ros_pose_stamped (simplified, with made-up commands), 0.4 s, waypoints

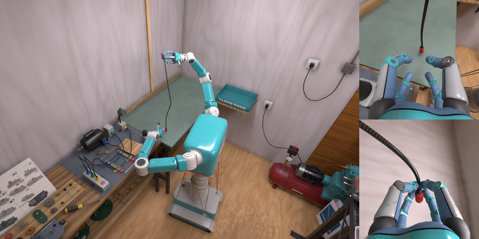R 461 -198 1576, 75 64 13, 21 -43 88, 14, tips 0 -9 121, 9 0 122, 0 18 124, -17 0 124. L 420 -32 975, 10 -84 -53, -65 -46 60, 41, tips 0 27 124, 28 0 123, 0 -27 123, -28 0 124. Base. Camera -177 1114 2226, 27 -71 -65, -92 -38 4
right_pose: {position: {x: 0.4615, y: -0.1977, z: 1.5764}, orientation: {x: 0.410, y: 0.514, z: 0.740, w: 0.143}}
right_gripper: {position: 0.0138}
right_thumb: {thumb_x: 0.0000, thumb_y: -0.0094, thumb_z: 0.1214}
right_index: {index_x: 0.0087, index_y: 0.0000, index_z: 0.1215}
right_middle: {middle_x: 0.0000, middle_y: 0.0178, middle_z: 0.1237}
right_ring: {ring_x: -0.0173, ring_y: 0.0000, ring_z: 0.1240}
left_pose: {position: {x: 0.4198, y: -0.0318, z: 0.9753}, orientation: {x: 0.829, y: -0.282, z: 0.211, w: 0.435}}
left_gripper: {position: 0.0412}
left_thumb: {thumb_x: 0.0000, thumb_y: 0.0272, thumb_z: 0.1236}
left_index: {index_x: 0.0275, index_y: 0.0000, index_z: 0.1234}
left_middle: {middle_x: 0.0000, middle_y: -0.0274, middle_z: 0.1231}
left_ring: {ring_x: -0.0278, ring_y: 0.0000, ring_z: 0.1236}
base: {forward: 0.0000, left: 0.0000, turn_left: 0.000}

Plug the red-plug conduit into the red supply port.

right_pose: {position: {x: 0.4624, y: -0.2180, z: 1.5569}, orientation: {x: 0.412, y: 0.514, z: 0.739, w: 0.139}}
right_gripper: {position: 0.0000}
right_thumb: {thumb_x: 0.0000, thumb_y: 0.0113, thumb_z: 0.1074}
right_index: {index_x: -0.0193, index_y: 0.0000, index_z: 0.0984}
right_middle: {middle_x: 0.0000, middle_y: -0.0192, middle_z: 0.0973}
right_ring: {ring_x: 0.0199, ring_y: 0.0000, ring_z: 0.0969}
left_pose: {position: {x: 0.4193, y: -0.0321, z: 0.9760}, orientation: {x: 0.828, y: -0.283, z: 0.214, w: 0.435}}
left_gripper: {position: 0.0411}
left_index: {index_x: 0.0276, index_y: 0.0000, index_z: 0.1234}
left_middle: {middle_x: 0.0000, middle_y: -0.0275, middle_z: 0.1230}
left_ring: {ring_x: -0.0279, ring_y: 0.0000, ring_z: 0.1235}
